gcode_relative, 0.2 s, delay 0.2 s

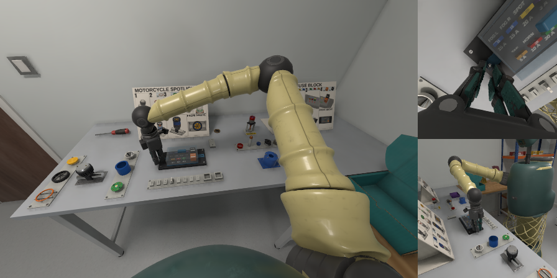R 652 41 34, 1 0 -100, -97 -26 -1, 17. Base. Head -20 39. Camera 131 -30 533, 73 -27 -63, -34 -94 0

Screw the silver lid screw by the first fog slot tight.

G91 G1 X-4.0 Y-5.8 Z-0.3 A0.4 B0.3 C20.6 S14.1
